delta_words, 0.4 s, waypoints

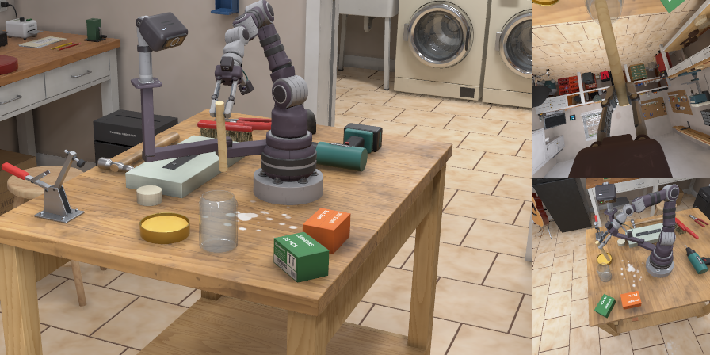R -87 498 1730, -15 61 -78, 98 0 -19, 16. Camera 1629, 0 35 94, 100 -1 0

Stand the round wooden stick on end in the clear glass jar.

R left 5 down 9 near 26 tipaway 0 close 16
